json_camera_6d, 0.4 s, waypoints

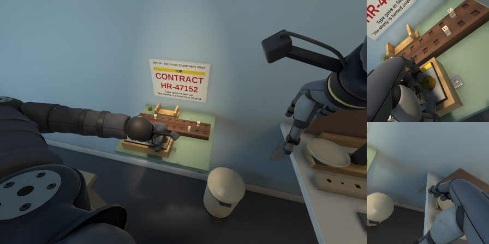R 227 14 311, 0 73 69, 52 -59 62, 96, tips 15 -12 123, 21 106 124, 4 106 125, -13 107 122, -28 104 102. L -91 92 630, 0 72 69, -21 67 -71, 23, tips 17 -22 107, 16 -76 109, 7 -44 74, -10 -40 66, -22 -39 60. Camera 1352, 0 -73 -69
{"right": {"position": [0.227, 0.014, 0.311], "rotation": [-0.854, -0.357, 0.378, 0.521, -0.586, 0.621], "gripper": 0.096, "thumb": [0.015, -0.012, 0.123], "index": [0.021, 0.106, 0.124], "middle": [0.004, 0.106, 0.125], "ring": [-0.013, 0.107, 0.122], "little": [-0.028, 0.104, 0.102]}, "left": {"position": [-0.091, 0.092, 0.630], "rotation": [0.977, 0.148, -0.156, -0.214, 0.673, -0.708], "gripper": 0.023, "thumb": [0.017, -0.022, 0.107], "index": [0.016, -0.076, 0.109], "middle": [0.007, -0.044, 0.074], "ring": [-0.010, -0.040, 0.066], "little": [-0.022, -0.039, 0.060]}}

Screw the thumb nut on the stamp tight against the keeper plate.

{"right": {"position": [0.229, 0.014, 0.311], "rotation": [-0.853, -0.359, 0.378, 0.521, -0.586, 0.620], "gripper": 0.096, "thumb": [0.015, -0.012, 0.123], "index": [0.021, 0.106, 0.124], "middle": [0.004, 0.106, 0.125], "ring": [-0.013, 0.107, 0.122], "little": [-0.028, 0.104, 0.102]}, "left": {"position": [-0.066, 0.094, 0.627], "rotation": [0.975, 0.151, -0.162, -0.222, 0.671, -0.708], "gripper": 0.020, "thumb": [0.016, -0.022, 0.107], "index": [0.017, -0.069, 0.107], "middle": [0.007, -0.044, 0.074], "ring": [-0.010, -0.040, 0.066], "little": [-0.021, -0.039, 0.060]}}
